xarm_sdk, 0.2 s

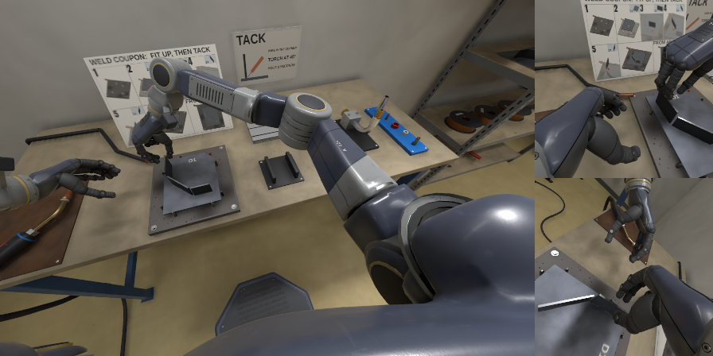R 541 171 111, 1 1 -100, -3 100 1, 19, tips 15 29 124, 24 64 125, 7 64 125, -10 40 66, -22 39 59. L 489 303 104, 2 -60 -80, -100 -4 0, 64, tips 15 -7 124, 21 -86 126, 4 -86 125, -12 -87 122, -27 -89 109. Base. Camera 103 -19 509, 56 -17 -81, -29 -96 0
right.set_servo_cartesian([540.6, 171.1, 111.4, 179.6, 0.8, -178.0])
right.set_gripper_position(173)
right.move_thumb(15.2, 29.5, 124.3)
right.move_index(23.6, 63.8, 125.3)
right.move_middle(6.7, 64.1, 125.3)
right.move_ring(-9.9, 40.5, 65.9)
right.move_little(-21.5, 38.5, 59.2)
left.set_servo_cartesian([489.3, 303.1, 104.1, 179.9, -37.1, -87.5])
left.set_gripper_position(569)
left.move_thumb(15.0, -7.1, 124.3)
left.move_index(20.8, -86.4, 125.7)
left.move_middle(3.9, -86.3, 125.3)
left.move_ring(-12.3, -87.2, 121.7)
left.move_little(-27.4, -88.6, 109.2)
base.move(0.0, 0.0, 0.0)

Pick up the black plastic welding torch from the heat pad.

right.set_servo_cartesian([543.5, 148.3, 120.9, 179.6, 0.7, -185.4])
right.move_thumb(15.2, 29.3, 124.3)
right.move_index(23.6, 63.9, 125.3)
right.move_ring(-9.9, 40.5, 65.4)
right.move_little(-21.3, 38.6, 59.3)
left.set_servo_cartesian([489.4, 302.8, 104.4, 179.9, -37.1, -87.6])
left.set_gripper_position(567)
left.move_thumb(15.7, -6.8, 124.3)
left.move_index(20.7, -86.2, 125.7)
left.move_middle(3.8, -85.7, 125.4)
left.move_ring(-12.9, -86.7, 121.1)
left.move_little(-27.6, -88.0, 109.4)
base.move(-0.1, 0.0, 0.0)
